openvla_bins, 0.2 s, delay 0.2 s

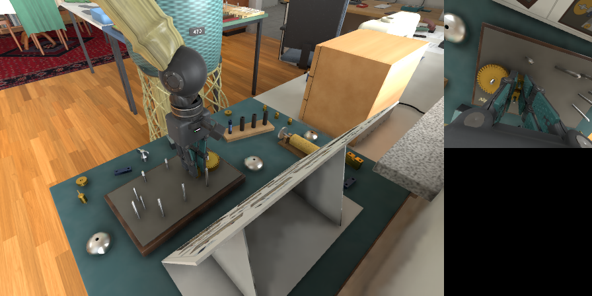R -69 38 577, 0 76 65, -74 44 -51, 14. Base. Camera 470, -1 -76 -65

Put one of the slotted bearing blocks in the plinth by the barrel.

128 128 128 128 128 128 66 128 128 128
